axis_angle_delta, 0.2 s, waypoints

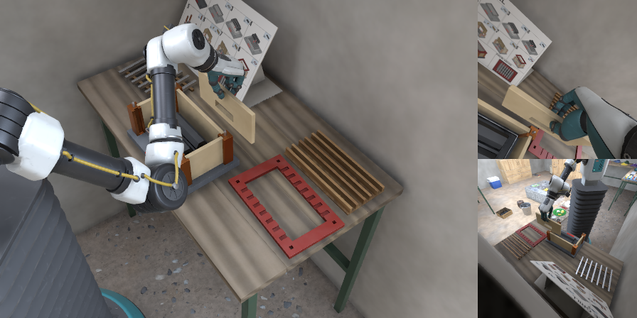R 458 -465 268, -3 -3 -100, 72 -69 0, 8, tips 15 35 124, 24 58 125, 6 58 125, -11 42 56, -22 42 51. Base. Camera -442 -649 1071, 65 11 -76, 16 -99 0

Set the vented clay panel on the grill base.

position: -0.3 0.4 0.2; rotation: 0.05 -0.99 0.11 0.3; gripper: 0.0; thumb: 0.1 1.0 -0.4; index: -0.1 -0.6 -0.2; middle: 0.0 -0.5 -0.2; ring: 0.0 0.0 0.0; little: 0.0 0.0 0.0
base: -2.3 3.7 0.0
